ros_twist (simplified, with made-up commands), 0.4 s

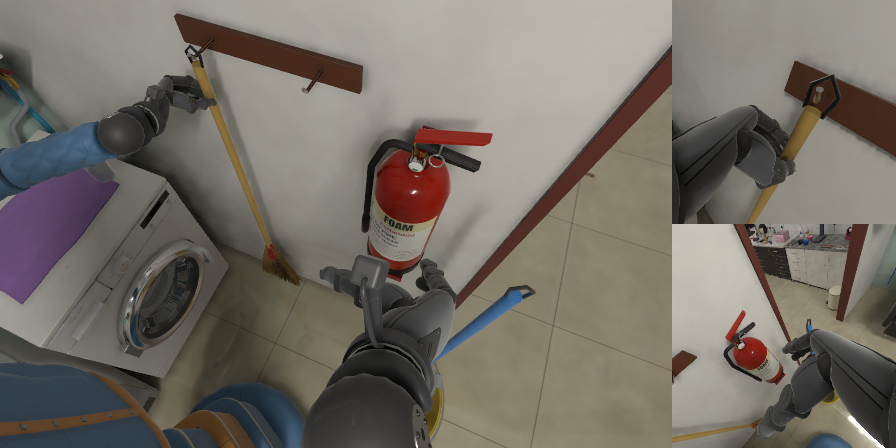R 527 -103 1530, 17 74 -65, 77 -51 -38, 96, tips 17 -13 122, 29 106 124, 6 107 125, -18 107 121. L 591 476 1321, 81 -14 -56, -18 -98 -1, 14, tips 17 -32 122, 25 -63 124, 6 -61 124, -14 -58 121. Camera 401 -185 1944, 28 35 -89, 75 -66 -2

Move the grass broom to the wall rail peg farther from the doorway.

right_twist: {linear: {x: 0.000, y: 0.000, z: 0.000}, angular: {x: 0.00, y: 0.00, z: 0.00}}
right_gripper: {position: 0.096}
right_thumb: {thumb_x: 0.000, thumb_y: 0.000, thumb_z: 0.000}
right_index: {index_x: 0.000, index_y: 0.000, index_z: 0.000}
right_middle: {middle_x: 0.000, middle_y: 0.000, middle_z: 0.000}
right_ring: {ring_x: 0.000, ring_y: 0.000, ring_z: 0.000}
left_twist: {linear: {x: 0.035, y: 0.020, z: -0.021}, angular: {x: 0.00, y: 0.01, z: 0.05}}
left_gripper: {position: 0.000}
left_thumb: {thumb_x: 0.000, thumb_y: 0.000, thumb_z: 0.000}
left_index: {index_x: 0.000, index_y: 0.000, index_z: 0.000}
left_middle: {middle_x: 0.000, middle_y: 0.000, middle_z: 0.000}
left_ring: {ring_x: 0.000, ring_y: 0.000, ring_z: 0.000}
